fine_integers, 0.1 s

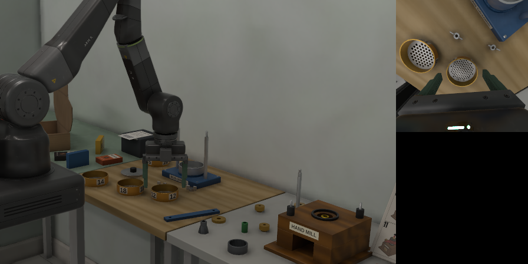R 467 -78 45, 0 0 -100, 79 -62 0, 98. Base. Camera -674 -1419 658, 66 70 -25, 73 -68 3
46708,-7789,4492,-28236,-13714,-4,9797,0,0,0

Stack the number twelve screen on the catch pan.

46691,-7824,2928,-28234,-13724,-15,9797,-7,-6,0
